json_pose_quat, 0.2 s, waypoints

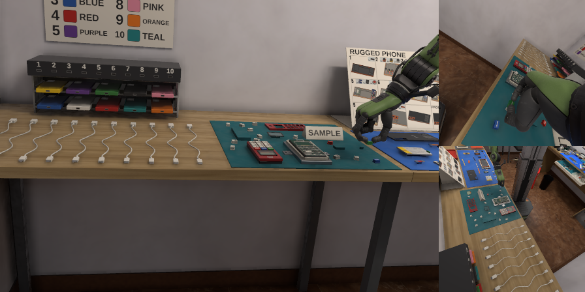R 205 -392 51, 4 4 -100, 98 17 4, 4, tips 18 33 107, 19 58 108, 6 45 65, -10 42 57. Base. Camera 564 665 355, 3 -95 -31, -100 -5 7
{"arm": {"position": [0.205, -0.392, 0.051], "rotation": [0.003, 0.643, 0.766, 0.025], "gripper": 0.004, "thumb": [0.018, 0.033, 0.107], "index": [0.019, 0.058, 0.108], "middle": [0.006, 0.045, 0.065], "ring": [-0.010, 0.042, 0.057]}, "base": [0.000, 0.000, 0.000]}

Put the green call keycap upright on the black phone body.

{"arm": {"position": [0.206, -0.376, 0.057], "rotation": [0.023, 0.594, 0.803, 0.053], "gripper": 0.000, "thumb": [0.017, 0.035, 0.104], "index": [0.019, 0.054, 0.106], "ring": [-0.010, 0.040, 0.059]}}
